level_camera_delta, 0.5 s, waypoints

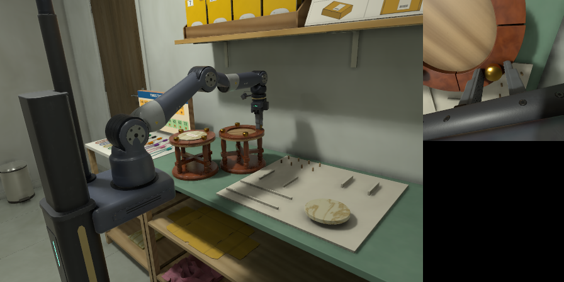R 205 385 1398, 0 100 0, 41 0 91, 35. Base. Camera 583, -2 31 95, 100 7 0

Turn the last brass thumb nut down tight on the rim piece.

R500500500500394500466 B500500500
